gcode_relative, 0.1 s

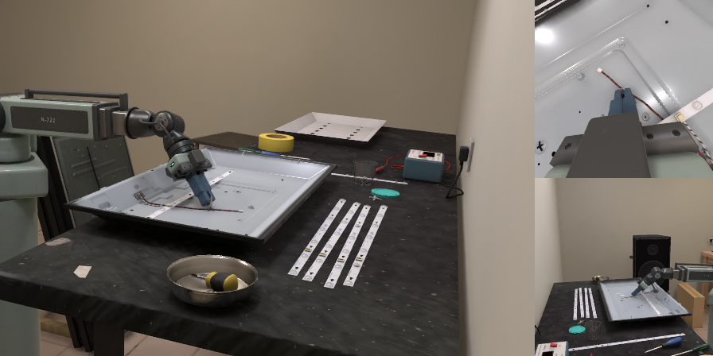R 444 -558 28, 24 -66 -72, -94 -34 0, 5. Camera -118 -1798 433, 49 84 -24, 87 -49 7

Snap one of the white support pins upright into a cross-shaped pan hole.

G91 G1 X0.0 Y0.0 Z0.0 A0.0 B0.0 C0.0 S16.5
